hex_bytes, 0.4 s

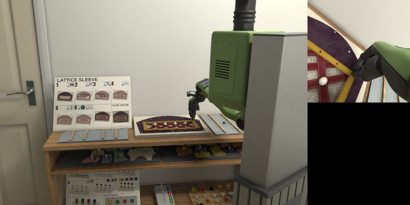R 221 490 1459, 0 100 3, -19 -3 98, 0, tips 15 41 125, 24 55 125, 6 54 125, -10 40 66. Base. Camera 548, 0 27 96, 100 0 0

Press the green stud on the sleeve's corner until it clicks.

7EF7F086F800800800FFF8098777DE7F57D47F08007DD7F18007FF7E9800800800
